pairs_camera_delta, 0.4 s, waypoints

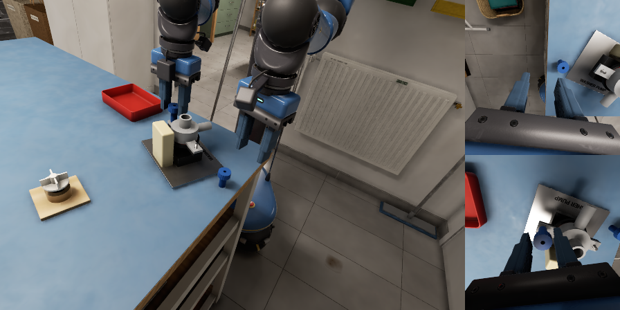R -136 -114 612, -17 78 61, 90 38 -23, 37. L 39 -13 490, -17 78 61, -75 -50 43, 42. Base. Camera 418, 17 -78 -61

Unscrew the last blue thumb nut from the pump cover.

R: position x=+0 y=+0 z=-1 rotation rx=-9.6 ry=+42.8 rz=+33.6 | L: position x=+0 y=+0 z=+0 rotation rx=-0.1 ry=+0.4 rz=+0.3
